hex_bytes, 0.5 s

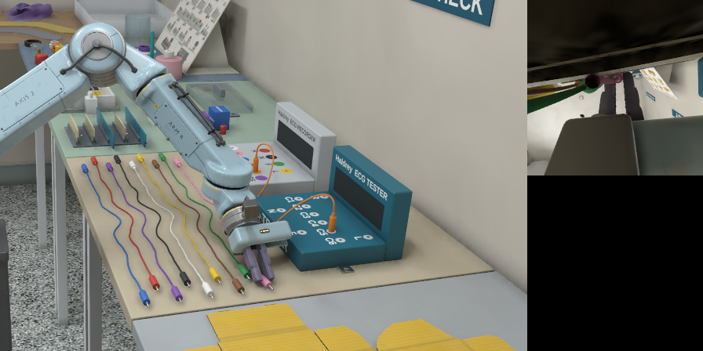R 43 644 1167, 36 61 -71, 89 0 45, 11. Base. Camera 659, 3 37 93, 100 -8 0

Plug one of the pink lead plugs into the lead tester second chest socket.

6848496A18388F6962FFF800800800
